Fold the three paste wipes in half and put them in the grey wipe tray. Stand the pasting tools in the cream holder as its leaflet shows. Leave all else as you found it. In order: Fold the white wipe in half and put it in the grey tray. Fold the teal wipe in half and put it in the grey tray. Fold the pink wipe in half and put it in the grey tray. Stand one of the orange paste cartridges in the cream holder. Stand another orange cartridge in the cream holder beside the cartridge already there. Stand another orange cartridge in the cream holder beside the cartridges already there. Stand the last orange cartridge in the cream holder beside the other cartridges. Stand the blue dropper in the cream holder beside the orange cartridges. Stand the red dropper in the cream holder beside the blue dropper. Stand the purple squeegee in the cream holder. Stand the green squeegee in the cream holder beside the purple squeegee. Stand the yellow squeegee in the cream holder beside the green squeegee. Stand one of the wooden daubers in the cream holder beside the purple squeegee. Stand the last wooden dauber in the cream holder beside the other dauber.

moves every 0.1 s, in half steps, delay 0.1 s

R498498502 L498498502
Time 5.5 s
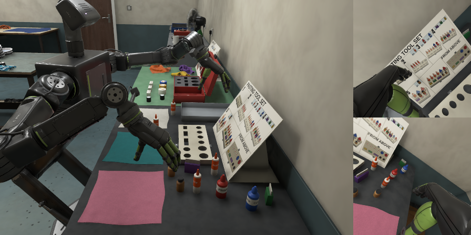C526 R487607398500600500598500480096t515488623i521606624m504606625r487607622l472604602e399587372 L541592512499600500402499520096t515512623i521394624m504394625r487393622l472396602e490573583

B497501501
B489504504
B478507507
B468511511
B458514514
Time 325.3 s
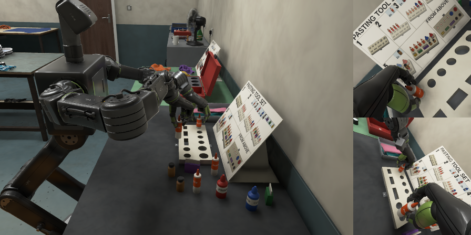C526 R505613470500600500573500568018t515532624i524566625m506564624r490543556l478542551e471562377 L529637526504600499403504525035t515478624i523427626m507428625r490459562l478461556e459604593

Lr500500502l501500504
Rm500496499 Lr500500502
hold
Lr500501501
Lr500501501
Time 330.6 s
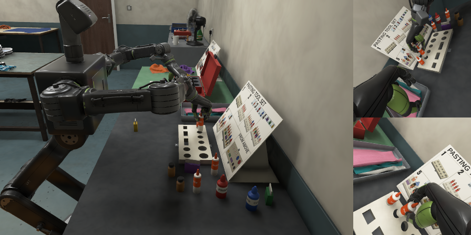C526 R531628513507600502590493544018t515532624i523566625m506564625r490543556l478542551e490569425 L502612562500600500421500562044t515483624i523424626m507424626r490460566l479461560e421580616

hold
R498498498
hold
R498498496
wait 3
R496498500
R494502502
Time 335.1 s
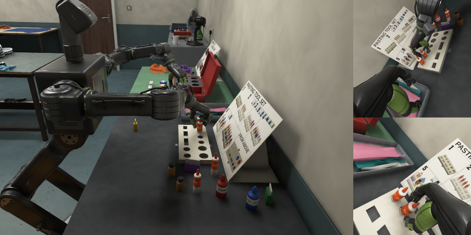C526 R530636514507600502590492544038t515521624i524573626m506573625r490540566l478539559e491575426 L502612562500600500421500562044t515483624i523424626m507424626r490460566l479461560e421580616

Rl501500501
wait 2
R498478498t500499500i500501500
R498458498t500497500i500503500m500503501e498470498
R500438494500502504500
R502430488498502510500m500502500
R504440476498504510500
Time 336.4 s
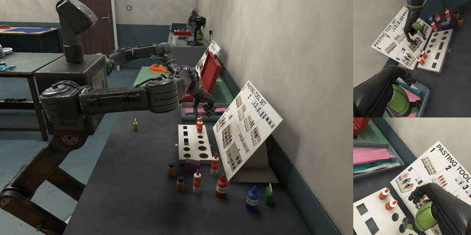C526 R532619501500600501592499538044t515518625i524576626m506576625r490540566l479539559e488564413 L502612562500600500421500562044t515483624i523424626m507424626r490460566l479461560e422580616

R507492414500508500500e481494430
R509496410500508500500e479500432
R509494408500508500500e475502430
R507494408502506500500e471502432
R507496410502506500500
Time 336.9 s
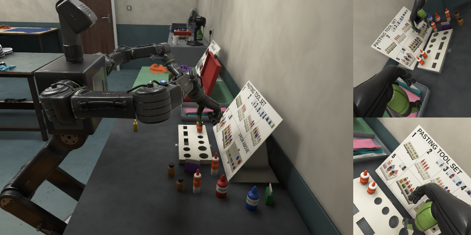C526 R535617480501600501595499532044t515518625i524576626m506576625r490540566l479539559e484564398 L502612562500600500421500562044t515483624i523424626m507424626r490460566l479461560e421580616

R507498414500508500500
R507502420500508500500
R507506424500506500500
R507512430500506500500
R505516436498506502500e476504468
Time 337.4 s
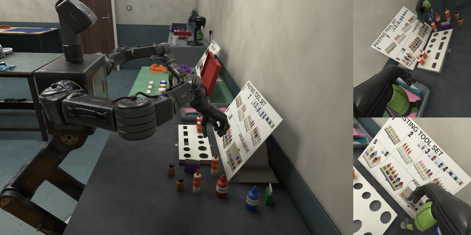C526 R538618456501600502597498525044t515518625i524576626m506576625r490540566l479539559e473567380 L502612562500600500421500562044t515483624i523424626m507424626r490460566l479461560e421580616

R503514448
R504510462500504500500
R502506478
hold
hold
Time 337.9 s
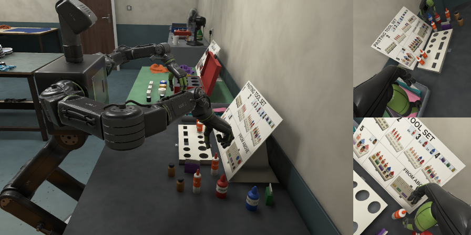C526 R539622445500600502598499522044t515518625i524576626m506576625r490540566l479539559e470568375 L502612562500600500421500562044t515483624i523424626m507424626r490460566l479461560e421580616

hold
hold
R498508498t500501500i500499500
R498522496498498500500m500499500
R498538494
R500544494498500500500
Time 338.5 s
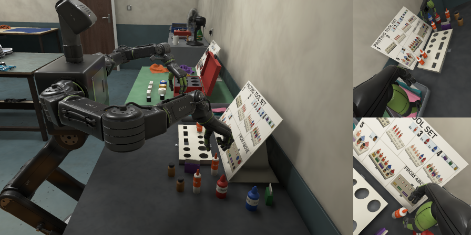C526 R539625445500600501597500523042t515518625i524575626m506575625r490540566l479539559e470569375 L502612562500600500421500562044t515483624i523424626m507424626r490460566l479461560e421580616

R498548496
R498546498
R498538498
R498526498
R498512500
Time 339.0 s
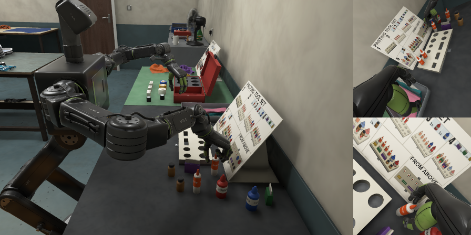C526 R539638444500600500597500523042t515519625i524575626m506575625r490540566l479539559e471575376 L502612562500600500421500562044t515483624i523424626m507424626r490460566l479461560e421580616

hold
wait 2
Rt500504499i500498500m500499500
Rt500509498i499496499m500497499r500500499l500500499
R496498498t500502500i500499500m500499500r499500500l500500501
Rt500504500i500498500m500498500r500500499l500500499e498492498
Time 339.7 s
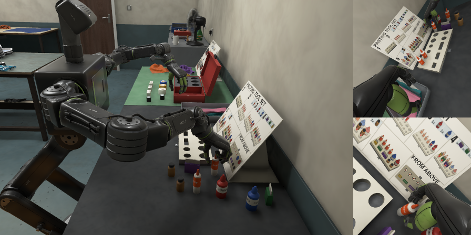C526 R539638445500600500597500523034t515524624i523572625m506573625r490540566l479539559e471575376 L502612562500600500421500562044t515483624i523424626m507424626r490460566l479461560e421580616

Rt500499501i500498501m500497501r500500501l500500501
Rt500503500i500498500m500498500r501500500l500499500
Rt500499500i500498500m500498500r500500501l500500501
hold
Rt500502500i500498500
Rt500507499i500496499m500497499r500500498l500500499
Rt500502500i500498500m500499500r500500499
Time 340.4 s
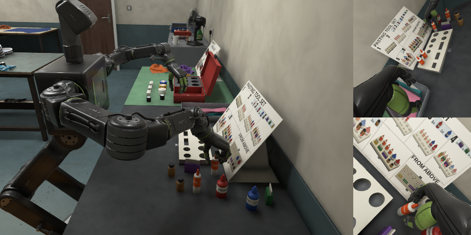C526 R539638444500600500597500523030t515525624i524569625m506570625r490540566l478539560e471574376 L502612562500600500421500562044t515483624i523424626m507424626r490460566l479461560e421581616

Rt500506498i500496499m500496499r500500498
Rt500499500i500501500m500501500r500500501l501500501
Rt500504500i500498500m500498500r500500499l501500500
Rt501508498i499496499m500497499r500500497l501500497
Rt501508498r500500497l501500497
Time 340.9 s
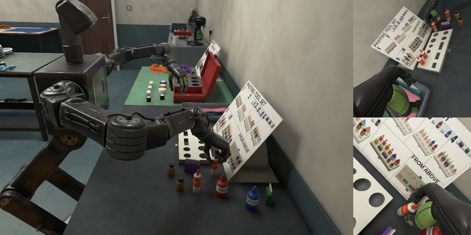C526 R539638444500600500597500523022t515530624i524567625m506567625r490540565l479539559e471574376 L502612562500600500421500562044t515483624i523424626m507424626r490460566l479461560e421581616

Rr500500497
Rt500506498i500495499m500497499r500500497l500500498
Rl500500498
Rt500506499r500500497l500500498
Rr500501497l500501498
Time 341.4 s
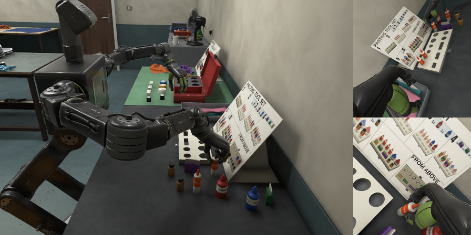C526 R539638444500600500597500523019t515532623i524566625m506566624r490540560l479539555e471575376 L502612562500600500421500562044t515483624i523424626m507424626r490460566l479461560e421581616

hold
Rt501508498m500497500l500501498
Ri499495499r499501498l500501498
hold
hold
Rm500496499r500502499l500501499
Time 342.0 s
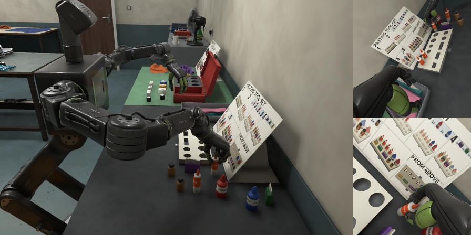C526 R539638444500600500597500523019t515532624i524565625m506566625r490541556l478541551e471574376 L502612562500600500421500562044t515483624i523424626m507424626r490460566l479461560e421581616

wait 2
R498476500
R498454500
R498438508
R494438520
R490448546t502510497i499494498m500496498
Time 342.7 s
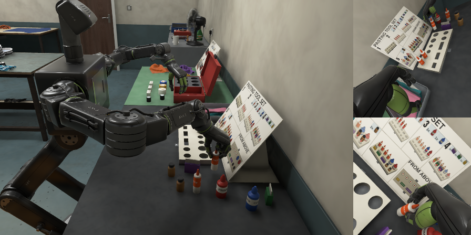C526 R539630445500600500597500522019t515532624i524565625m506565625r490543556l478542551e471571376 L502612562500600500421500562044t515483624i523424626m507424626r490460566l479461560e421581616

R487466568t502511497i499493498m500495498e530476542
R485482580t502512497e537478554
R483492582500498500500e537492556
R483498582500496500500e535496558
R485496582
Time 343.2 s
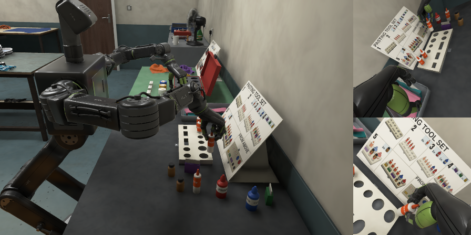C526 R536623463500600500597500523018t515532624i524565625m506565625r490543556l478542551e478566387 L502612562500600500421500562044t515483624i523424626m507424626r490460566l479461560e421580616

R485498584500498500500
R485498586500496500500
R487498584
R489500580
R491510572e517500568
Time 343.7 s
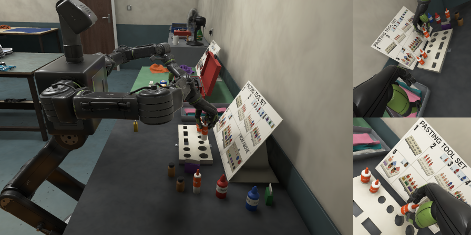C526 R532623487500600500597500526018t515532624i524565625m506565625r490543556l478542551e487566405 L502612562500600500421500562044t515483624i523424626m507424626r490460566l479461560e421580616

R493522560
R494524546
R496520532
R496512516
hold
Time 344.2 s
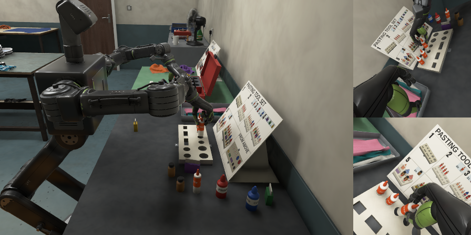C526 R531628502500600500597500526018t516532624i524565625m506565625r490543556l478542551e490569419 L502612562500600500421500562044t515483624i523424626m507424626r490460566l479461560e421580616

R498498498
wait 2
R498498498
R500500496
R500504496
R498506496
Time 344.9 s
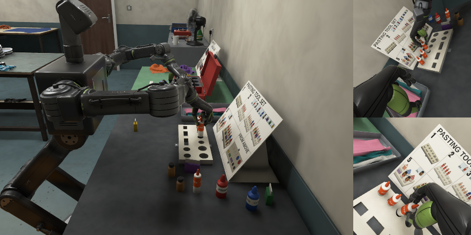C526 R531629503500600500597500526018t516532624i524565625m506565625r490543556l478542551e490569420 L502612562500600500421500562044t515483624i523424626m507424626r490460566l479461560e421580616

R498504498
R498502498
R498502498
R498504498
R498504498
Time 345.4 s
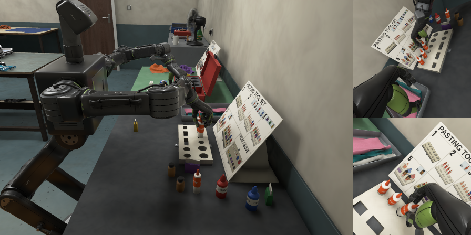C526 R531631503500600500597500526018t516532624i524565625m506565625r490543556l478542551e490571420 L502612562500600500421500562044t515483624i523424626m507424626r490460566l479461560e421580616

R498504498
R498506498
R498506498
R498506498
R498506498
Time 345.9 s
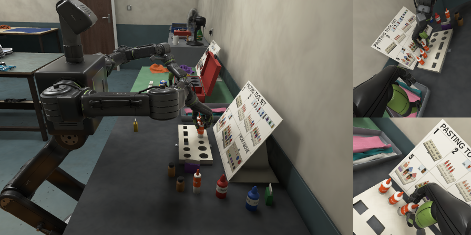C526 R531633503500600500597500526018t516532624i524565625m506565625r490543556l478542551e490572420 L502612562500600500421500562044t515483624i523424626m507424626r490460566l479461560e421580616

R498508498
R498508498
R498504498
R498502498
hold
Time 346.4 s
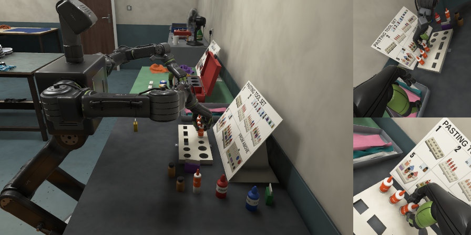C526 R531635503500600500597500526018t516532624i524565625m506565625r490543556l478542551e490573420 L502612562500600500421500562044t515483624i523424626m507424626r490460566l479461560e421580616

R500500498
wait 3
Rt501506498i500497499m500497499
Rt499500500i500499500m500499500
Rt500498500i500502500m500502500
Rt500496500i500504500m500505500
